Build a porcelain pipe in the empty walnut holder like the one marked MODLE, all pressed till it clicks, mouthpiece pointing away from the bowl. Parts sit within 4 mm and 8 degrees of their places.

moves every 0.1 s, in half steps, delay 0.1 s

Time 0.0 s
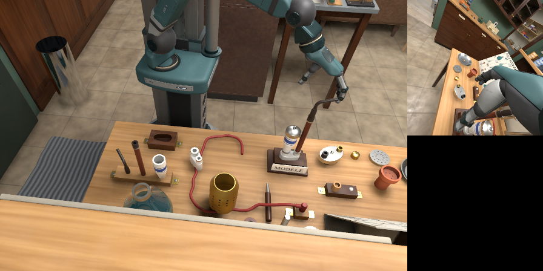C550 R589647420500600500582500443096t515488623i521606624m504606625e490587484

hold
Rt507504501i500503499m500501500
Rt537527501i501509496m500509499
Rt558557487i503525486m500522495
Rt551582467i505531479m500539482
Rt512589453i505530475m500536479
Rt487564462
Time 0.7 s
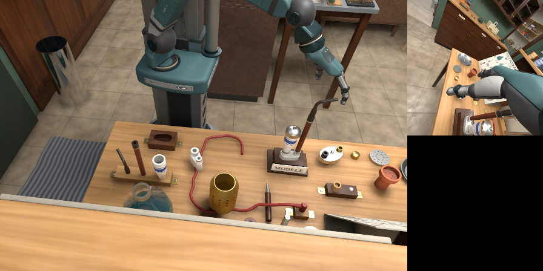C550 R589647420500600500582500443076t573537613i524627613m504629620e490587484

Ri501505494m500508493
Rt489510494i500498501m501500499
Rt495503499i498481511m501488509
Rt501498502i497459511m501464515
Rt504496503i497448501m500445509
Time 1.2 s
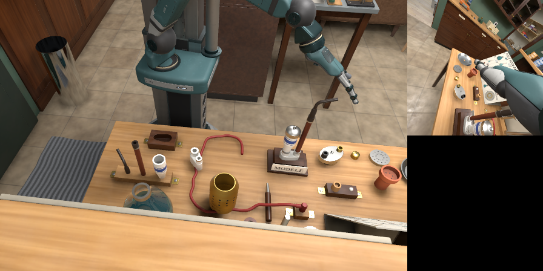C550 R589647420500600500582500443026t560601576i526635606m504648607e490587484

Rt505495503i499461492m500451500
Rm500468492
Ri500494496
hold
Ri499496498m500495498
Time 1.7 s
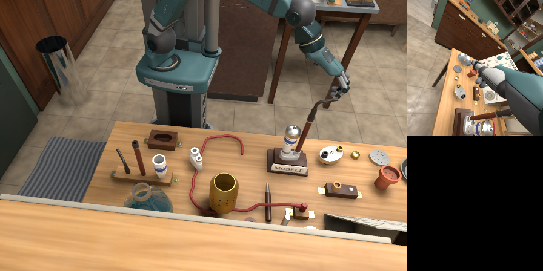C550 R589647420500600500582500443000t564596580i523581605m505585611e490587484

R500480500i500494495m500493495
R500450500t498501500i500493495m500492495
R496420500t497502500i500493496m500492495
R489404498500502500500t495502499i500493496m500492496
R461420489503506503500i500493496m500492495
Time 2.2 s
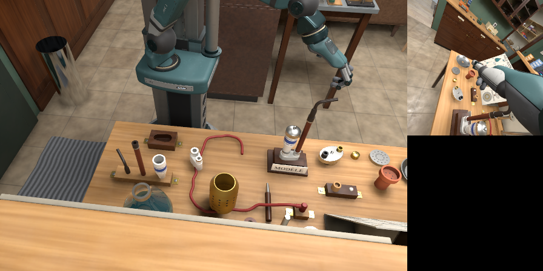C550 R589638420500600500582500443000t563596580i523573600m505576606e490587484

R425458478505512507500t502498500i500497500m500497500
R400486468505516509500t504498501m500500501
R393496467508518510500
R390500465508520510500
R389502464508520510500
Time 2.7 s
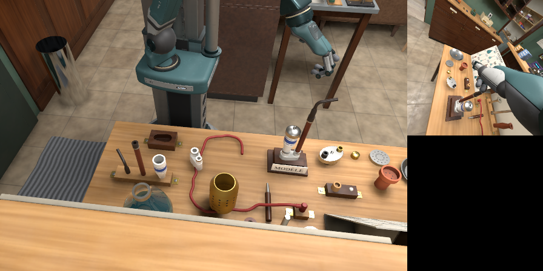C550 R567627414494600506574508433000t564596580i523568599m505570604e479582487

R387500464508520510500
R387500462508522510500
R387500462509522507500
R385502463509524507500
R387502462509524507500
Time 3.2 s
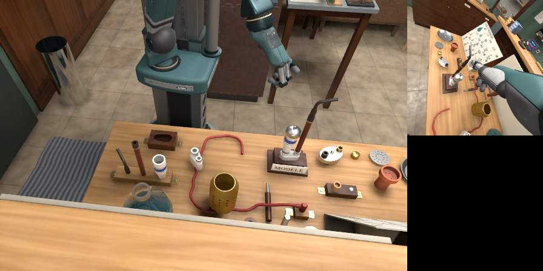C550 R538627406490598515558518421000t564596580i523568599m505571604e470580490

R384500461509524507500
R384500461511526506500
R384502461511526506500
R382502460511526506500
R382500462510526505500
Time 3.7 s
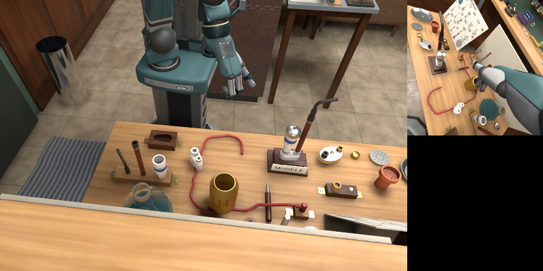C550 R510627398489596526537528412000t564596580i523568599m505571604e466580489

R383500464510528505500
R386502465510526505500
R395504466510524503500
R407504472510520503500
R434504480505514502500
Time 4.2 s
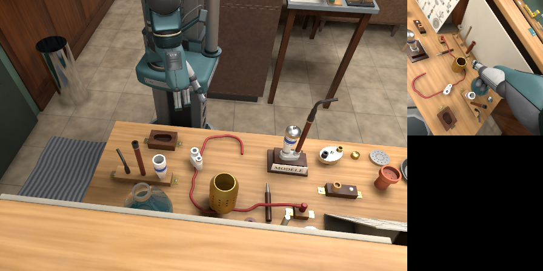C550 R483628390494593537515537408000t564596580i523568599m505571604e462581483

R469502491503506501500
R490502497
hold
hold
hold
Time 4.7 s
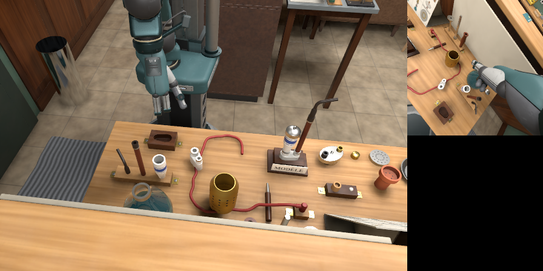C550 R477628388495592539511539409000t564596580i523568599m505571604e462581481

hold
B498500500
B489500500
B474500500
B459500500
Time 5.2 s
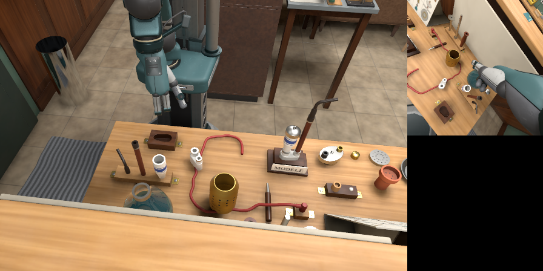C550 R477628391495592539511540409000t564596580i523568599m505571604e462581483

R500496506 B451500500
B450500499
B457500499
B471500500
B487500500
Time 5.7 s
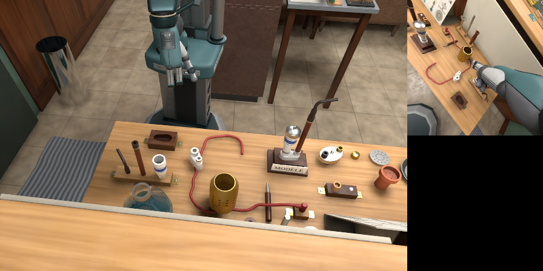C550 R483628415495592539511539409000t564596580i523568599m505571604e467581506

hold
hold
hold
hold
hold
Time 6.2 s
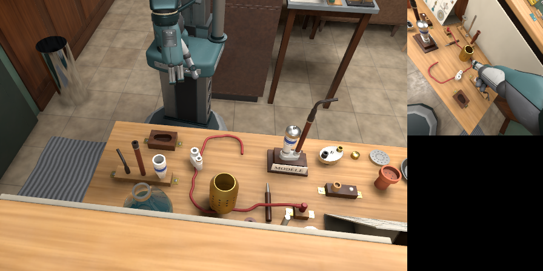C550 R483628416495592539511539409000t564596580i523568599m505571604e468581509

R507524491502480506500
R514548482504460509500
R520560475506450510500
R521560477506450510500
R519560478504450509500
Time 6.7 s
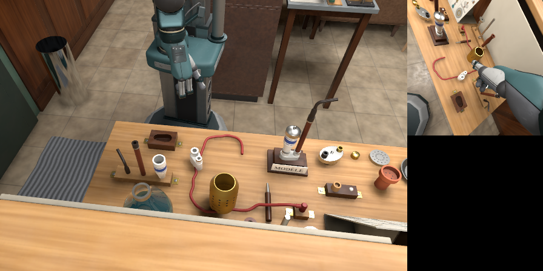C550 R485637412479590539533544416000t564596580i523568599m505571604e470583503

R517560478504450509500
R518560480505450509500
R518560480505450509500
R517560478505450507500
R518558480505450507500
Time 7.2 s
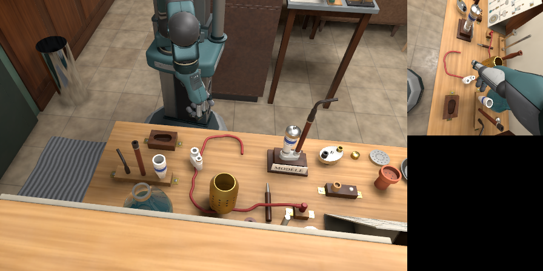C550 R489653406456586527563551441000t564596580i523568599m505571604e473588494

R518560480505450507500
R516560481505450507500
R515560479504448505500
R516560481504450505500
R516562481506450504500
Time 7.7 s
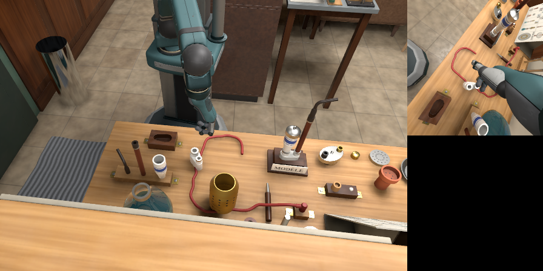C550 R493669399443582507579557477000t564596580i523568599m505571604e477594484

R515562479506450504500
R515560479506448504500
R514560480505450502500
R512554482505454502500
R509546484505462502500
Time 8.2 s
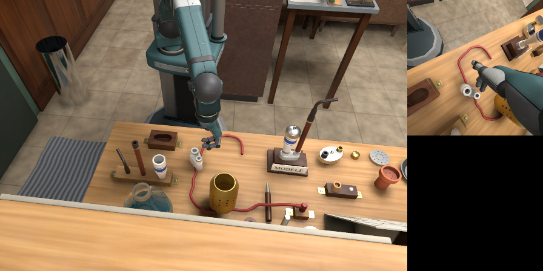C550 R497685393442580485578560517000t564596580i523568599m505571604e482602476

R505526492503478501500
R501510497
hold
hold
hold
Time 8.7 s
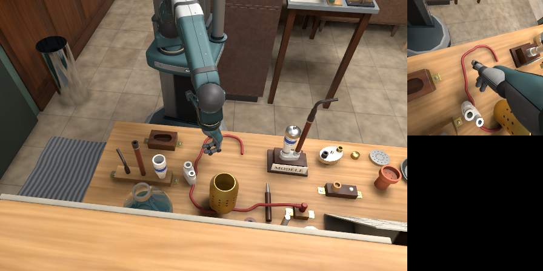C550 R498690391444580479574560529000t564596580i523568599m505571604e483606473

hold
hold
R492486475
R486474452500502500500
R483472446
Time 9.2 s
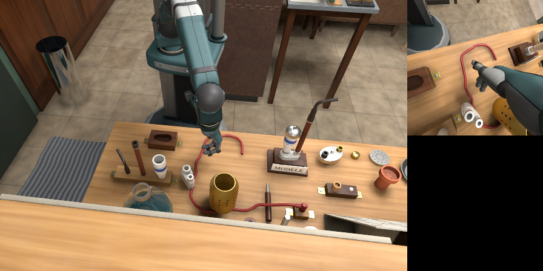C550 R496687387444580479575560529000t564596580i523568599m505571604e483609470

R486476454500502500500
R487478462
R490484469500502500500
R493490483
R498496494
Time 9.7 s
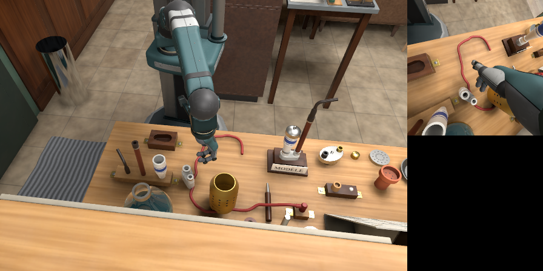C550 R494682378443580480575560528000t564596580i523568599m505571604e482617464

hold
hold
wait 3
Rt504490505
Rt502491504
Rt512485506
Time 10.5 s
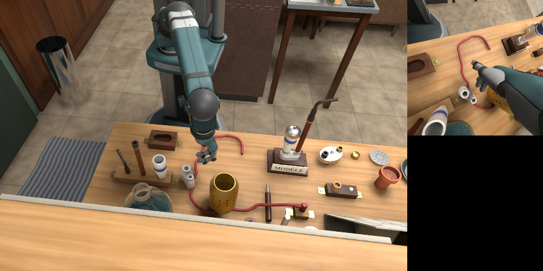C550 R493682377443580480575560528000t564594581i523568599m505571604e482618463

Rt522476506
Rt523473506
Rt516475505
Rt509479504
Rt506481503
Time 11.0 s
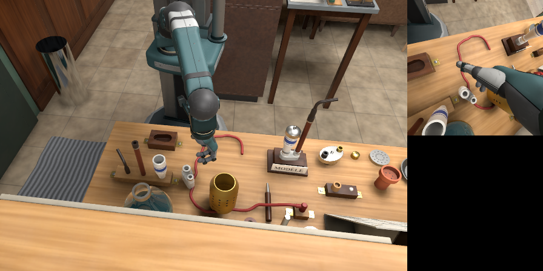C550 R493682377443580480575560528000t589563590i523568599m505571604e482618463

Rt505481502
Rt504481502
Rt503481501
Rt503481500
Rt501481500
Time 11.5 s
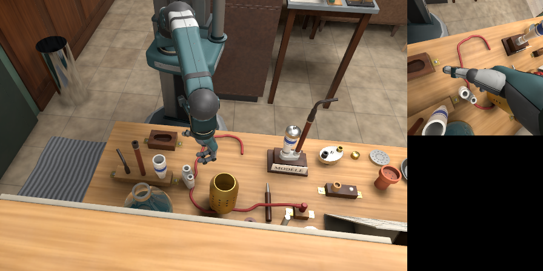C550 R493682377443580480575560528020t596535594i523568599m505571604e482618463

R499500498t500481499
Rt499481499
R501500497500498500500t499485499
Rt499490500
R499500498500498500500t498495502
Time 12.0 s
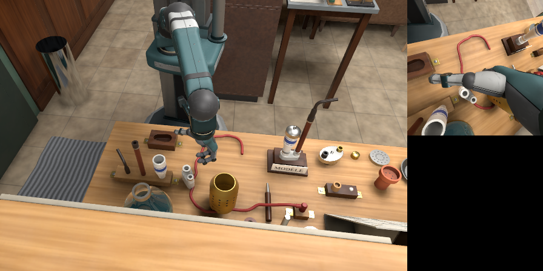C550 R494682377444580479575560528049t596505594i523568599m505571604e482618463

R499500498500498500500t496497503
R499500496500498500500t493497506
R499500498500498500500t488496509
R499500498500498500500t484496511
R499498498498498501500t482496512
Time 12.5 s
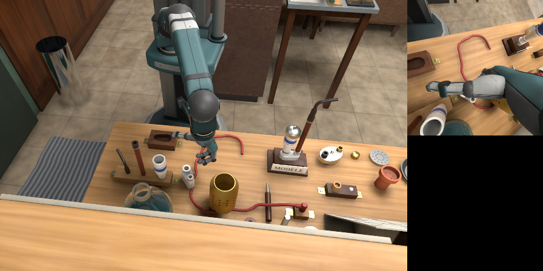C550 R493682376444580479574560529054t589500600i523568599m505571604e482619462

R499500498500496500500t480496511
R499500498t480497510
R501500497500498500500t480497508
R500500496t479498507
R499500498500498500500t480499506
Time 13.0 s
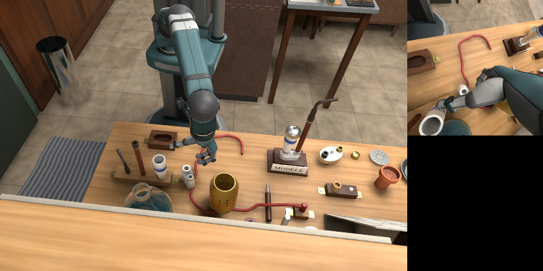C550 R493682376444580477574560531060t556494618i523568599m505571604e482620462

R499500498500498500500t480500504
R499500498t481501503
R499500498500498500500t481501502
R499500498t481501501
R499502498500498500500
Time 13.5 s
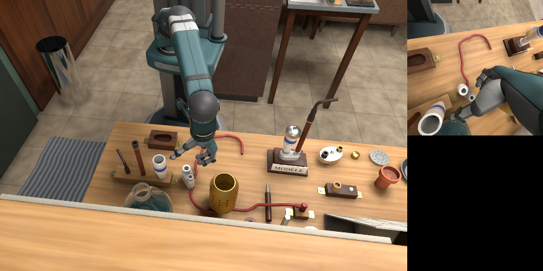C550 R493682375445580476573560532060t525494624i523568599m505571604e482620461

R499516498
R499532498
R497540499
R497542499
R497542499
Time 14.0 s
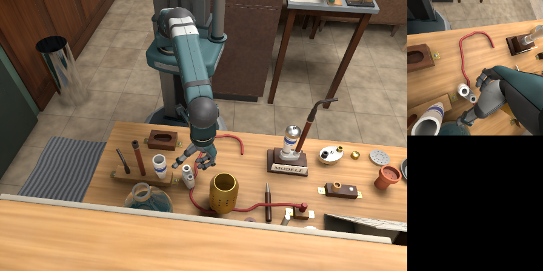C550 R493689374445580476573560533060t515495624i523568599m505571604e482622461

R497542499
R498540501
R497538499
R495532498
R490524495
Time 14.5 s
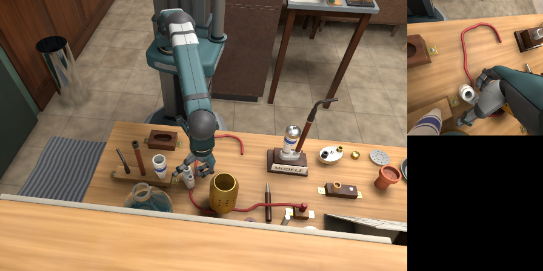C550 R492699374445580476573560533060t515495624i523568599m505571604e482624459

R492514497
hold
hold
hold
Rt500516500
Rt499527501
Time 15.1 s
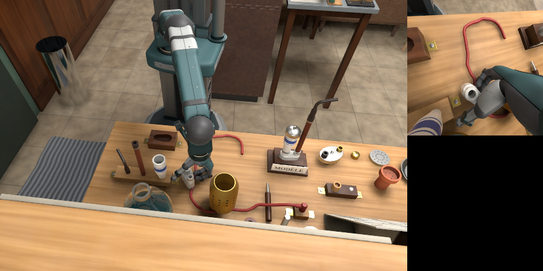C550 R491702374445580476573560533060t515495624i523568599m505571604e482625459

Rt499533500
Rt500525499
hold
Rt501509499
Rt501511498
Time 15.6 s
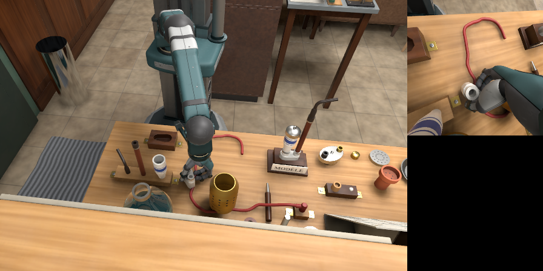C550 R491702374445580476573560533026t514529625i523568599m505571604e482625459

Rt502514497
Rt503517495
Rt504516495
hold
Rt505515495
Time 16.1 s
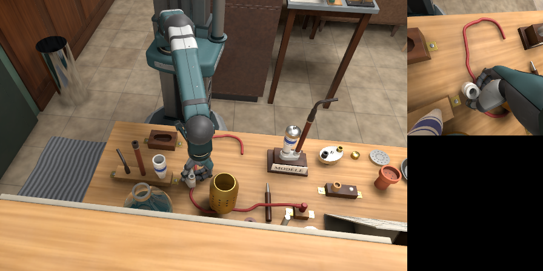C550 R491702374445580476573560533024t514532624i523570599m505571604e482625459

R498500501
R497484503500502500500
R496466506500510500500
R489464517498526501500
R484474525500542500500
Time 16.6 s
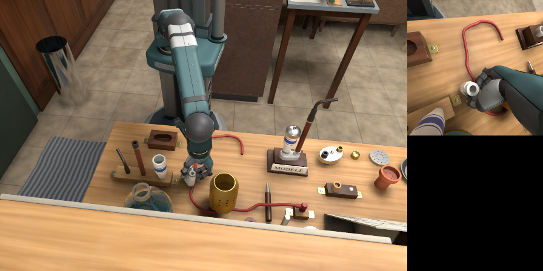C550 R491698374444580477574560531022t517535624i523571599m505572604e481623459

R479482530500550500500
R479486530500550500500
R479488530500550500500
R481490529500550500500
R479492530500552500500
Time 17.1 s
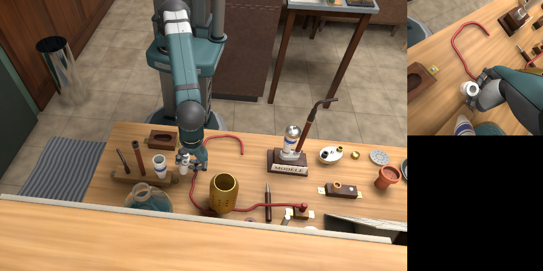C550 R486693383440580502580560497022t517535624i523571599m505572604e478615464

R479492530500552500500
R479492530500550500500
R479492528500550500500
R477492528502550499500
R477494530502550499500
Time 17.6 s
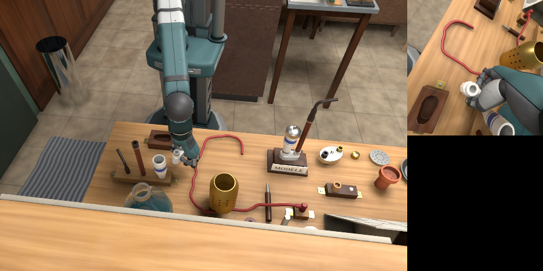C550 R481691391447580529570560461022t517535624i523571599m505572604e474608469

R477494530500550500500
R477494530500550500500
R477494528500550500500
R477494528500550500500
R476494531500552500500
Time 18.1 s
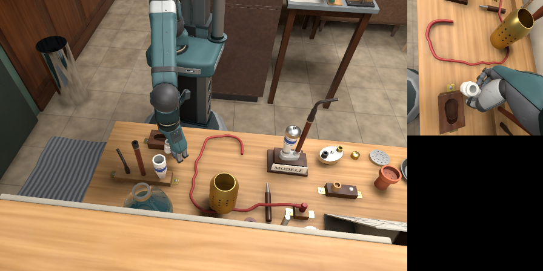C550 R475690400466580549546560434022t517535624i523571599m505572604e470601474

R476496531500552500500
R476496531500550500500
R477496530500550500500
R477496530500550500500
R477500530500548500500
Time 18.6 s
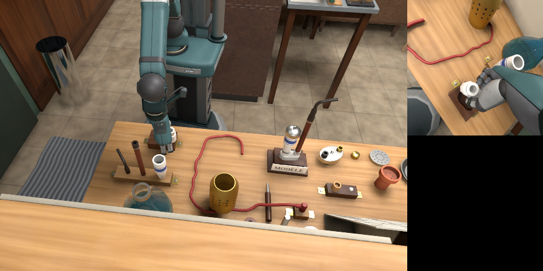C550 R470689408492580560511560421022t517535624i523571599m505572604e466595481

R482508524500538500500
R488516518500526500500
R494514507500512500500
hold
R500500500
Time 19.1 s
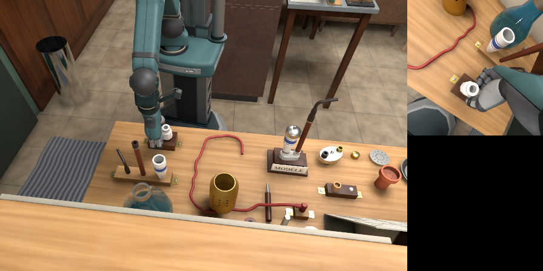C550 R467691414510580559487560421022t517535624i523571599m505572604e464592486

hold
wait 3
R499500503498500501500
R497502503491498499500
R498504505486496501500
R496504506483494500500
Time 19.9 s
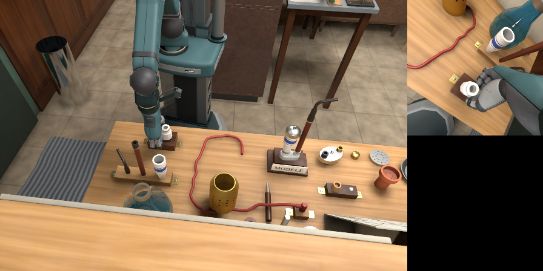C550 R467692414509583555488556418022t517535624i523571599m505572604e464591488

R498506505486496501500
R497506503489496500500
R498508501494498500500
R498510501
R500510500
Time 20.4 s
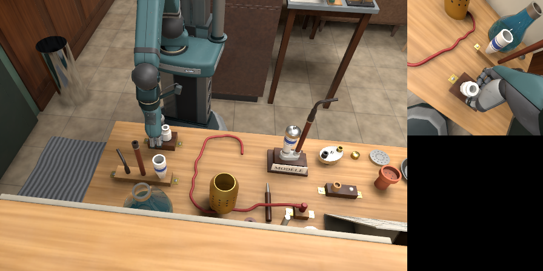C550 R466694415507587548490548413022t517535624i523571599m505572604e464589491

R500510500
R500510500
R500510500
R500508500
hold
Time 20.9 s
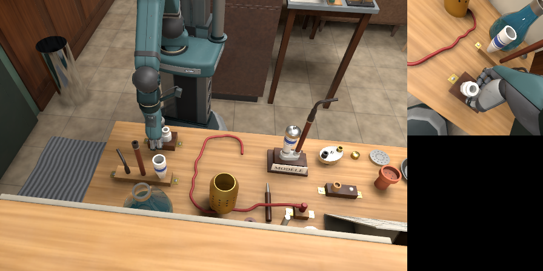C550 R466697415507587548490549413022t517535624i523571599m505572604e464590490

hold
hold
Rt499487500i500499500m500499500
Rt498479500m500499500
Rt498478499m500501500
Rt499488500i500501500m500501500
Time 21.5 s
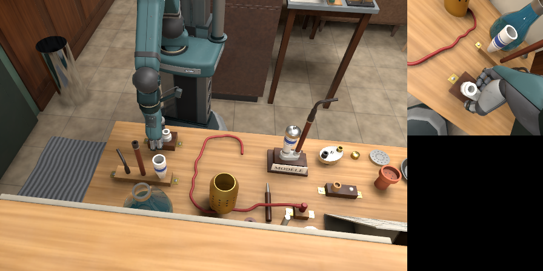C550 R466697415507587548490548413034t516522624i523571599m505571604e464590490

Rt500502500
Rt500506501
hold
hold
hold
R499480496
